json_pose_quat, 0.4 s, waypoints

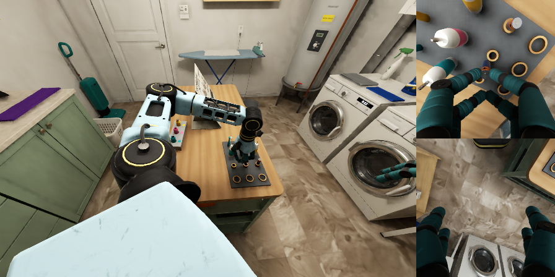R 566 -71 286, 0 0 -100, 0 100 0, 112, tips 19 -66 131, 19 66 131, -19 66 131, -19 -66 131. L 421 317 84, 0 0 -100, 2 -100 0, 8, tips 18 12 130, 19 -13 131, -19 -5 128, -19 6 128. Base. Head 59 45. Camera 98 70 597, 36 60 -71, 86 -52 0
{"right": {"position": [0.566, -0.071, 0.286], "rotation": [0.002, -0.001, -1.000, 0.001], "gripper": 0.112, "thumb": [0.019, -0.066, 0.131], "index": [0.019, 0.066, 0.131], "middle": [-0.019, 0.066, 0.131], "ring": [-0.019, -0.066, 0.131]}, "left": {"position": [0.421, 0.317, 0.084], "rotation": [0.001, 1.000, 0.011, 0.000], "gripper": 0.008, "thumb": [0.018, 0.012, 0.130], "index": [0.019, -0.013, 0.131], "middle": [-0.019, -0.005, 0.128], "ring": [-0.019, 0.006, 0.128]}, "base": [0.000, 0.000, 0.000], "head": [1.027, 0.793]}

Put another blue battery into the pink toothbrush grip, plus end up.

{"right": {"position": [0.565, -0.070, 0.286], "rotation": [0.001, -0.001, -1.000, 0.000]}, "left": {"position": [0.345, 0.398, 0.105], "rotation": [-0.002, 1.000, 0.015, 0.000], "gripper": 0.000, "thumb": [0.018, -0.002, 0.124], "index": [0.019, 0.010, 0.119], "middle": [-0.019, 0.009, 0.120], "ring": [-0.019, -0.009, 0.120]}}
